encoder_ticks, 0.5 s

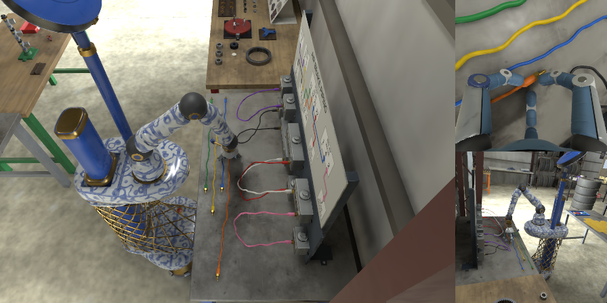R joints 0 41 15 122 42 21 -65, 415 179 17, -5 39 -92, 81 55 19, 27, tips 0 -22 133, 19 11 133, -19 11 132. Torso joints 572. Base. Camera 475 -745 1305, -4 59 -81, 100 3 -3
2051,2517,2213,3442,2521,2283,1306,27,0,-22,133,19,11,133,-19,11,132,572,0,0,2048

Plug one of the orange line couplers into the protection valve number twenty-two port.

2045,2562,2222,3421,2517,2259,1291,17,0,-16,132,15,8,132,-15,8,132,572,0,0,2048
